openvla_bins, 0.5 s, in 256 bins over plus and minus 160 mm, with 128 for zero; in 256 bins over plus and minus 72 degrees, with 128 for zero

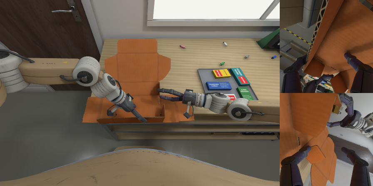R 103 6 574, -93 -15 33, -27 -31 -91, 85, tips 0 -51 146, 0 50 147. L -2 96 577, 51 51 69, -46 -52 72, 93, tips 0 58 145, 0 -52 146. Base. Head 0 58. Camera 1400, 0 -52 -85

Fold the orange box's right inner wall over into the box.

197 180 102 114 128 132 170 128 128 128 128 128 128 128 128 128 128 128 128 158 128 128 128 128 128 128 128 128 128 128 128
